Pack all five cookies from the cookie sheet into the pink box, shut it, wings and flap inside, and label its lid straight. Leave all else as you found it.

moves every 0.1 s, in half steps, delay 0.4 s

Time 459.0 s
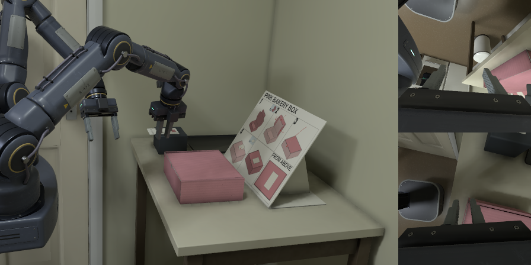C517 R474619607484595526584499555022e445538528 L430618588528582451583505555075e359514613

hold
hold
R520496480501502501478 L510506516510498493460
R543494461504506504500 L522514537523496486460
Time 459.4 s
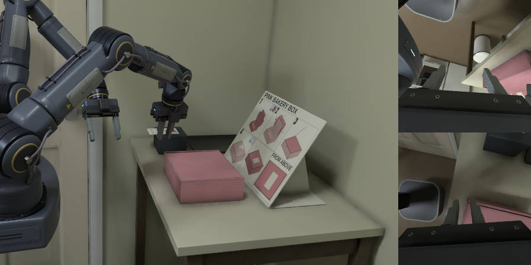C517 R474619607483595526584500555022e445538528 L430618589528582451583505555075e359514613

R567490440506510509500 L535520555536494479460
R578488429507512510500 L545524568541492474462
R583486424507512510500 L546524573543492472500
R583486424507512510500 L545524577546490472500
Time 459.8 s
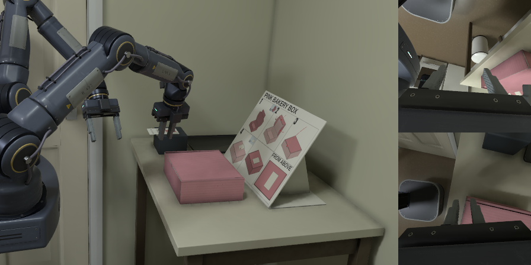C517 R477619605483595527584500554022e446538527 L432619591531584454583500556074e359514613

R584486423507514504500 L545520577547490471500
R587486420504516499500 L540516575547492471500
R586482419503518494500 L533510577546492469500
R583484422504518493500 L525502579544492471500
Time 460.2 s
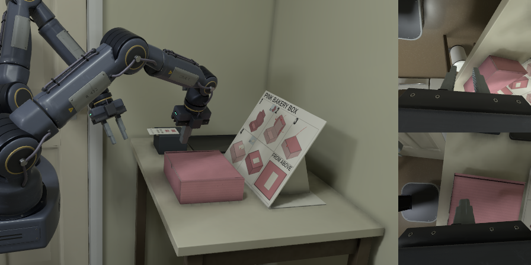C517 R494617591479592533588504547000e455538518 L441624606547586481577470556029e360515614

R586482419506520494500 L515494589544492468500e537520523
R579484423504518496500 L506486592541494465500e521528536
R549490450503510497500 L496478593539496462500
L488472593537496461500
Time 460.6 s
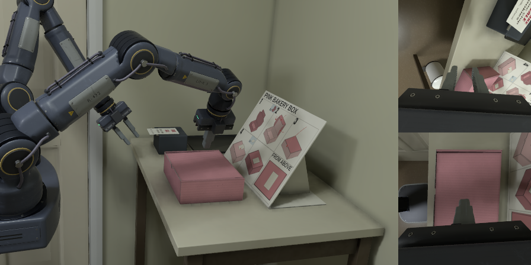C517 R512614575484591538593501537000e461538508 L449627622564576511565438545029e369516615

R499498499 L486472589537496461500
L489484581536496465500
L498512558524498476500
L505538534
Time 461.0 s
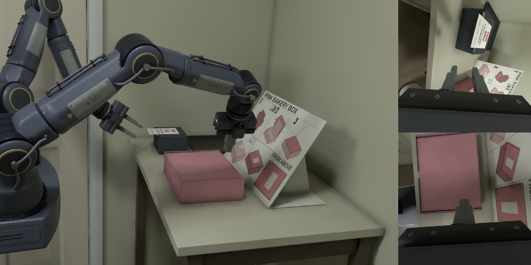C517 R525612563490590542596498527000e465539499 L450624641579552532545414526029e373521622

L506530511
R497498497 L501512501
hold
hold
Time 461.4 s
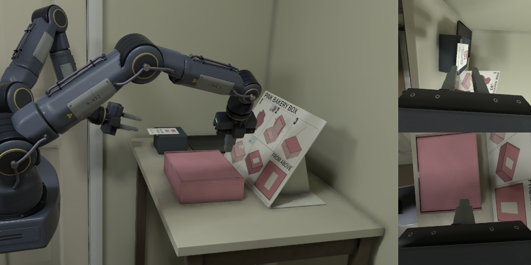C517 R525612563490590542596498527000e465539499 L448624655587527541526404507029e374532633

L507502501
L517508506
L527512513
L530514516
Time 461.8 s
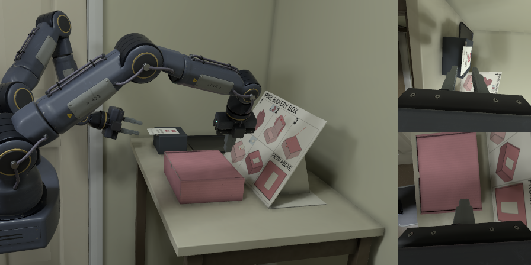C517 R525611563490590542596498527000e465539499 L449627657587527542526404507029e376536636

L527512513
L524510510
L521506507
L518504507
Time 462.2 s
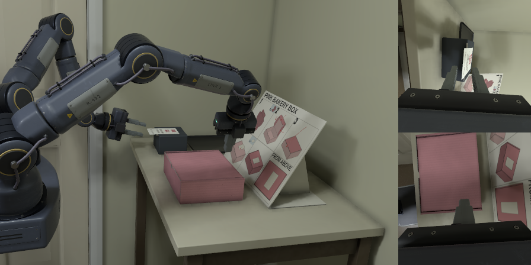C517 R525612563490590542596498527000e465539499 L453629659587527542526404507029e378538637

L511502503
hold
hold
hold
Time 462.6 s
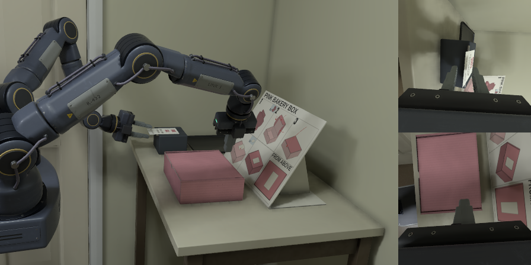C517 R525611563490590542596498527000e465539499 L458632661587527542526404507029e381542639

hold
hold
L497498500
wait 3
L499496499500500500470
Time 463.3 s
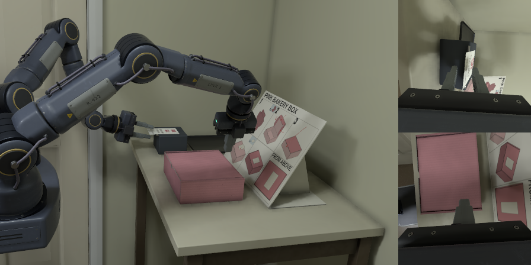C517 R525611563490590542596498527000e465539499 L459632662587527542526404507029e382542639

hold
hold
hold
hold
hold
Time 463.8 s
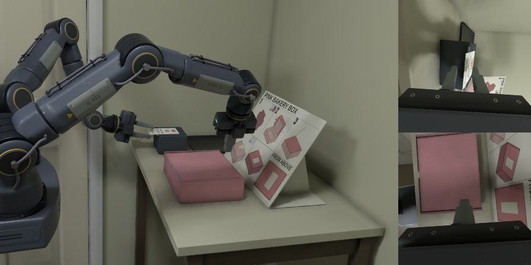C517 R525611563490590542596498527000e465539499 L459632662587527542526404507029e382542639

L497498497
L494474497
L490450496
L487432496
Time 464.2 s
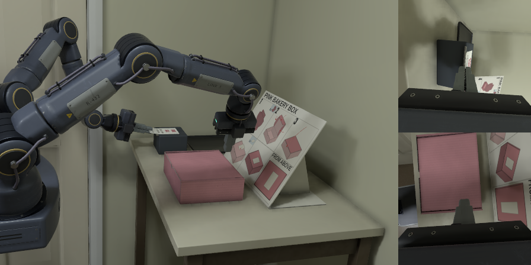C517 R525611563490590542596498527000e465539499 L459630662587525542525403507001e381542639

L492430489
L500434483
L517444461
L537464430500500497500
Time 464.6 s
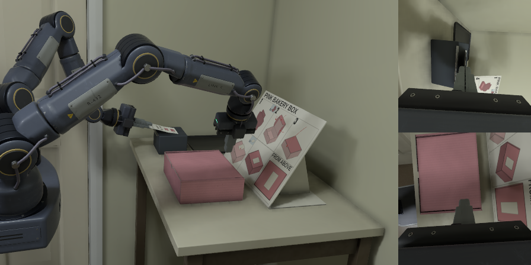C517 R525612563490590542596498527000e465539499 L458624662587527542526404508000e379537636

L552482407501500496500
L558494399501500496500
L558496399501500496500
L555498399e574512481
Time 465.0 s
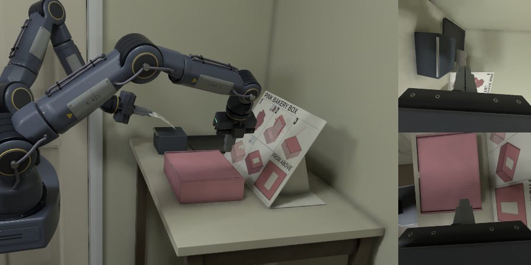C517 R525611563490590542596498527000e465539499 L460612657587527542526404508000e374526628

L553498394501502496500e579514475
L552496396e578518471
L551498394501500496500
L548496394501500496500
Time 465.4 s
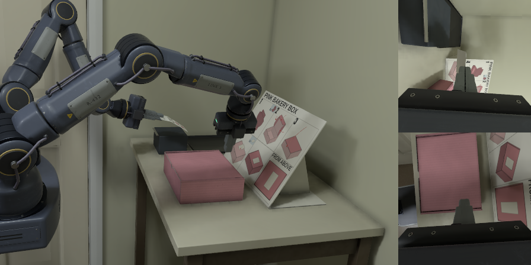C517 R525612563490590542596498527000e465539499 L472610637588524542523403507000e384526625

L548498392
L545496394501500496500
L542498394
L543498390501500496500
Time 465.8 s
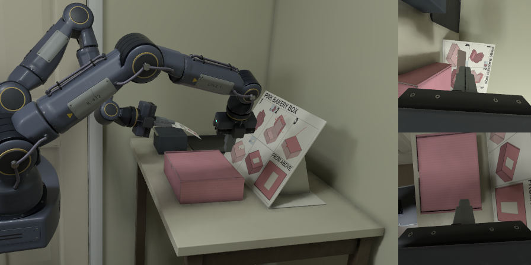C517 R525611563490590542596498527000e465539499 L483610615588521542521402506000e400529619

L541504396
L535518407500502497500
L525522431500502497500
L512514466
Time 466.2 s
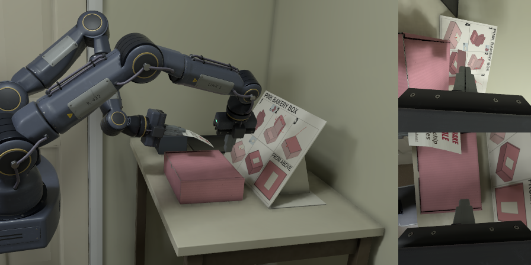C517 R525611563490590542596498527000e465539499 L493610594589519542519402505000e416534609

hold
L499498501
hold
R494504514 L497504500
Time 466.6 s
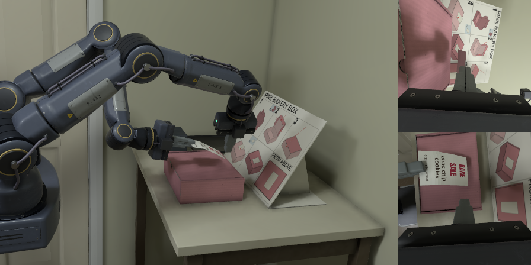C517 R525612563490590542596498527000e465539499 L500613577589517542517402505000e428541598

R487514541500502500500 L494514500
R480522562 L494526500
R480524568 L494532500
R480526565 L493532499
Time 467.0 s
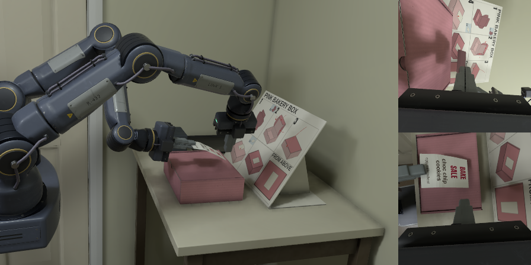C517 R525611563490590542596498527000e465539499 L501613577589517541517402505000e429542597

R481530561500502497500 L493530499
R484532547 L493528499499500504500
R490534530 L493526499499500507500
R496536513 L492526497497500508500
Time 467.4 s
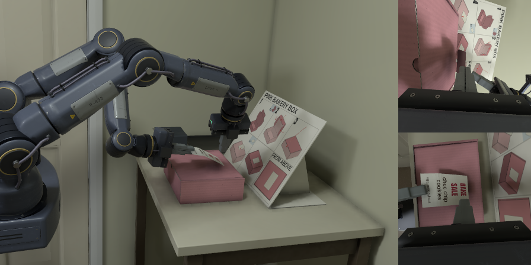C517 R522616575490590542596498526000e465542506 L500619577589517541517402505000e431545597

R497540503 L492528497497500511500
R497538497 L493522499498500510500
R497530497 L496510499
R499518499 L499502499499500501500
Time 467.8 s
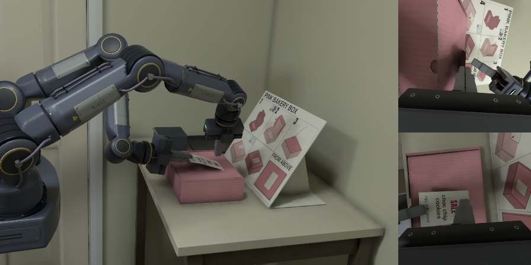C517 R519623584491590542597497526000e465547512 L499625577589520541520402505000e434549596

L499498499
hold
hold
L499498499500500500512
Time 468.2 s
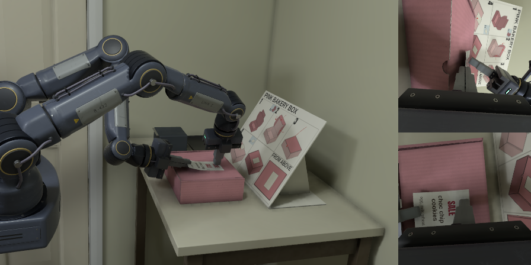C517 R519631584491590542597497526000e466550513 L498629576588525541525403507000e434551596

hold
hold
hold
L496500499500500500500
hold
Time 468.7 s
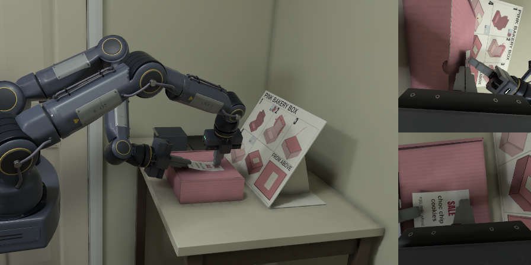C517 R519631584491590542597497526000e466550513 L498629576587526541525403507000e434551597

L492498497
L482494496
R499504499 L468490493
L453492487
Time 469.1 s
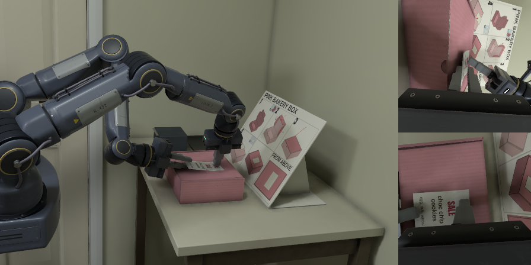C517 R519631584491590542597497526000e466550513 L498628576588525541525403507011e434551597

L444496485
L441498485
L452508488
L479528493
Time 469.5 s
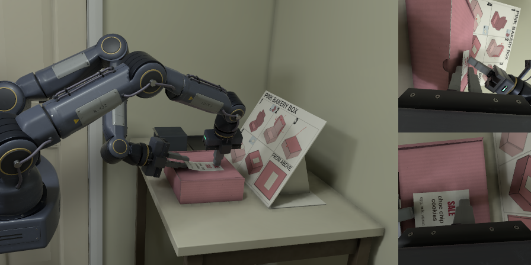C517 R519631584491590543597497526000e466550513 L495627575588526541525403507012e434549596

R493504499 L499532499
R484504496 L508518503
R468504490 L508504503
R448504487
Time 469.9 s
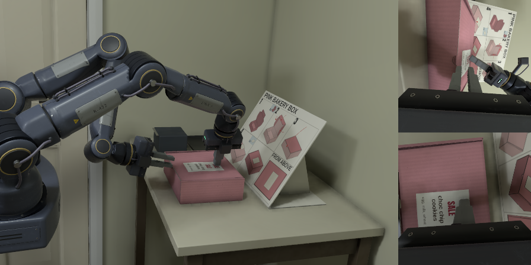C517 R519631584491590543597497526000e466550513 L484628572588526541525403507012e434550594

R434506484
R428506484
R429506482
R431506481 L501498501
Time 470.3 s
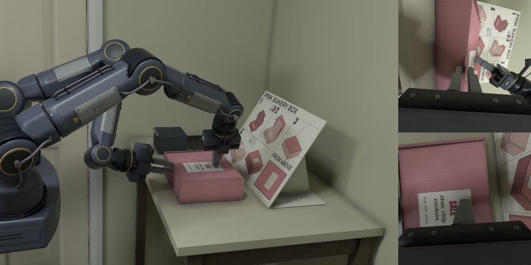C517 R517631583492590543597497525000e465547512 L485632573588526541525403507012e436554594

R441506485
R458504491
R473496496 L499496501
R483482497 L493494499
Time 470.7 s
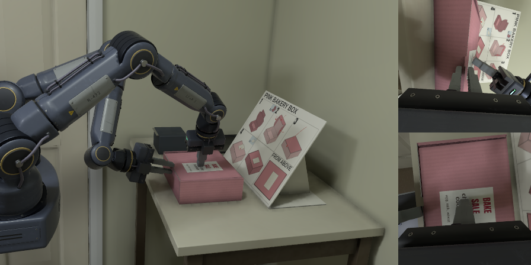C517 R505631580492590543597496525000e460538509 L485632572588526541525403507012e436554594

R490474498 L489492497
hold
R499492499
hold
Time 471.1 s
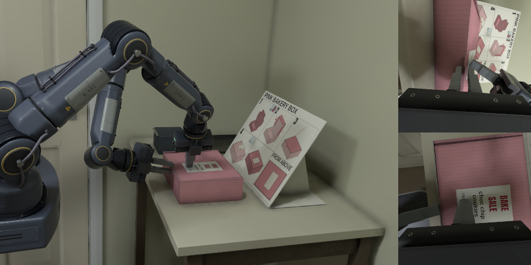C517 R497631578492590542597497525000e457533506 L485632573588526541525403507012e436553594

hold
R507484482500500500540 L487486513500500500540
R516470462500500500540 L476470529500500500540
R525454442500500500540 L466454545500500500540
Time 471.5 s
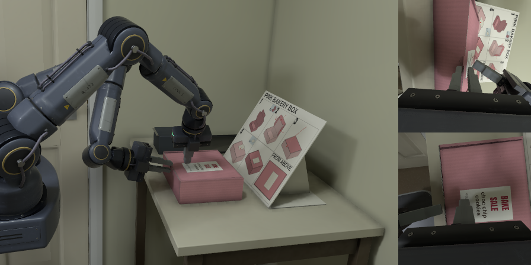C517 R496628578491590542597497526000e456531506 L484631572587526541525403507012e436553594

R530446431500500500540 L461446555500500500540
R533440425500500500540 L458442558500500500527
R533440425500500500537 L457440559
R533440425 L456440558
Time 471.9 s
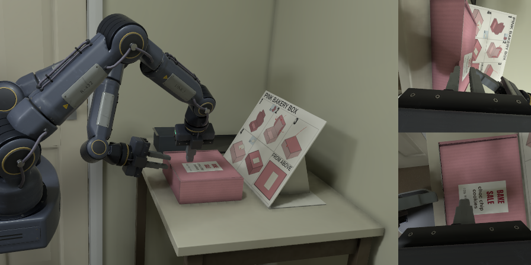C517 R498624573491590542597497526001e455529503 L481627576588526541525403507026e434550596

R530446431 L460446553
R519464454 L474466534
L490486513
hold
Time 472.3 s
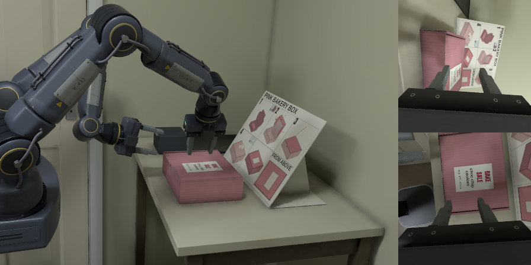C517 R505612558491590542597497525059e454524492 L472615588588526541525404507060e420536605

hold
hold
hold
hold
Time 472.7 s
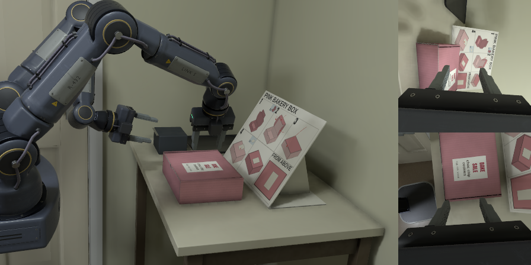C517 R509606550491590542597497526060e453522487 L468609594588526541525404507060e408527609

R497498500
hold
hold
R497500500
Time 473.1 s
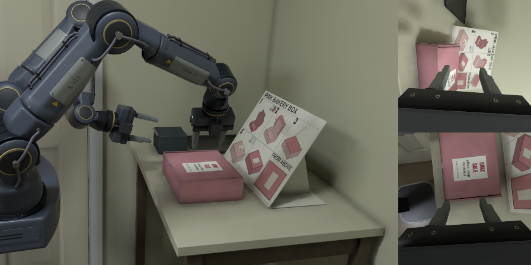C517 R509606550491590542597497526060e453522487 L468609594588526541525403507060e408527609

hold
hold
hold
hold
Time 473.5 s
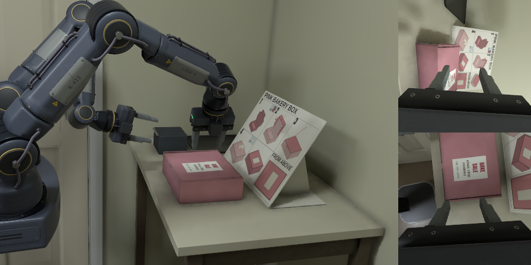C517 R509606550491590542597497526060e453522487 L468609594588526541525403507060e408527609

done
